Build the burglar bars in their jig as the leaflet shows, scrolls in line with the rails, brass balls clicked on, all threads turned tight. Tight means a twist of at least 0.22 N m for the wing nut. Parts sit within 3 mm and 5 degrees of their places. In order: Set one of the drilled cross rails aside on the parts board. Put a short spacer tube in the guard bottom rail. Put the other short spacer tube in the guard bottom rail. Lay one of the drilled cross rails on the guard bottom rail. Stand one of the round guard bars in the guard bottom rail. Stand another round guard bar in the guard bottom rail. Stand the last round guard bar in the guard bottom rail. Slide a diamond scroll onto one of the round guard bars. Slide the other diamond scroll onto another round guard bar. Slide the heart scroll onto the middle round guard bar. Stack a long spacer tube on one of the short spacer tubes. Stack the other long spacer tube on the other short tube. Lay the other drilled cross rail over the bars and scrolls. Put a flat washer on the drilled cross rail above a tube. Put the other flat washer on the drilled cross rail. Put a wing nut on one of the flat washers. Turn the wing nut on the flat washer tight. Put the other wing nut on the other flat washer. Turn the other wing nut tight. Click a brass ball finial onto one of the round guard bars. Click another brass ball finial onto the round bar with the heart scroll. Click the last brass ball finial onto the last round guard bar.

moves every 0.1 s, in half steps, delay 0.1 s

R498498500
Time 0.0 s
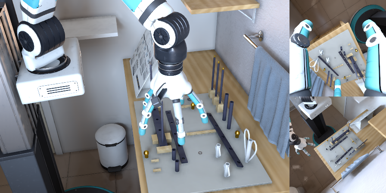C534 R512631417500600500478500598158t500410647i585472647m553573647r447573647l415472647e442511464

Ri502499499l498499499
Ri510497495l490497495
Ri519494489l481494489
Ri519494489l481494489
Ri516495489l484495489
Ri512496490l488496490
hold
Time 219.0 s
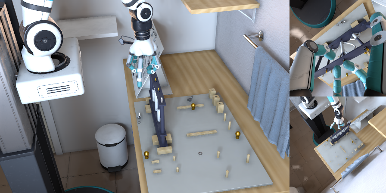C534 R489656524500600500599500512026t500479632i603467637m512517633r487516632l400468639e440509498

R452590503i507498494
R466596505l494498495
R478600505i502499498l496499496
R488602504
R496602506
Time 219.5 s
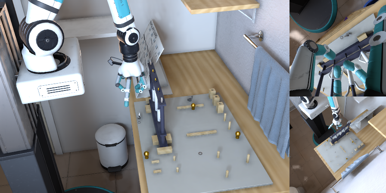C534 R479683526500600500599500512026t500479632i610465632m513517633r487516632l389464631e460523514

R502600506
R510600506
R514596506
R516578506
R514554504
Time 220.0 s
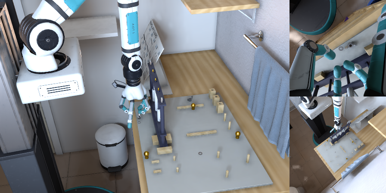C534 R481711528500600500599500512026t500479632i613463629m513517633r487516632l388464629e478548525

R506528502
hold
R500498498
hold
hold
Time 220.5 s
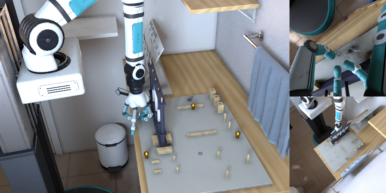C534 R483716528500600500599500512026t500479632i613463629m513517633r487516632l388464629e480552526

hold
hold
R498512500
R496528502
R498530502
R498522500
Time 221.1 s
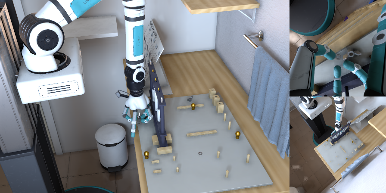C534 R482721529500600500599500512026t500479632i613463629m513517633r487516632l388464629e481556528

R500512498
hold
R498500498r500501501
Rm500501501
Rr500502501
Rm500501501
Rm500502501
hold
Rt500501500m499500501r501500501
Rt500505501m497497501r503497501
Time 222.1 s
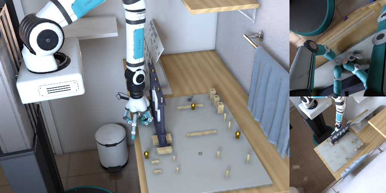C534 R482723529500600500599500512026t500479632i613463629m512517632r488516632l388464629e482558528

hold
Rt500505500m497496500r503497500
Rt500505499m497496500r503496500
Rt500505499m497496500r503496500
Rt500501500m498496501
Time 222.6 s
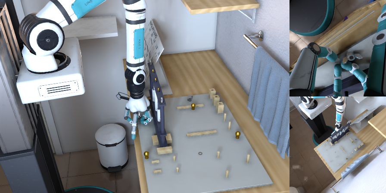C534 R482723529500600500599500512012t500485633i613463629m508511632r492511632l388464629e482558528

Rm498496501r502496501
Rm499498500r503496500
Rt500500499m500501500
Rt500503498m499500499r501500499
Rt500505497i497501502m498498498r501499498l501500502
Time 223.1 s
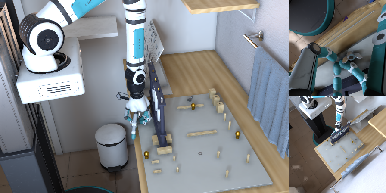C534 R483722529500600500599500512009t500485633i613463629m507509632r494508633l388464629e482558528

Ri494502505r501499498l504501503
Ri493502506l506502505
Ri495502504l506502505
Rl506502505
Ri499500500m498497498l506502504
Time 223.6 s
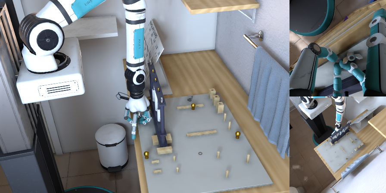C534 R482723529500600500599500512009t500485633i601467639m507509632r493509632l394465634e482558528

Rl506502504
Rl506502504
R498496498
R498472498i504499497l504501503
R496442498l504501503
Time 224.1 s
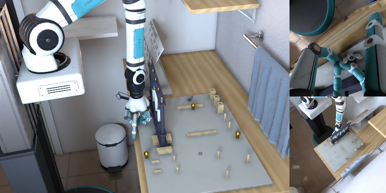C534 R482720529500600500599500512009t500486633i598468641m507510633r493509632l402468640e481556528

R490416498t500503498r502498498l504501503
R482400498m497496497l504502503
R480394503
R482394508
R488394516
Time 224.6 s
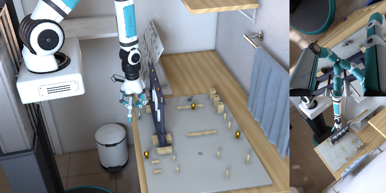C534 R479694530500600500599500512009t500486633i598468641m507509633r493509632l406470643e465530520

R495396524
R505400532
R517404538
R529410545
R539416551
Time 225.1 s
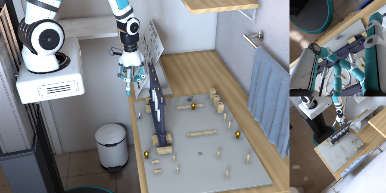C534 R482667540500600500599500512009t500486633i598468641m507509633r493509632l406470643e445514510

R550426559
R558440561
R566464560
R563488556
R545516539
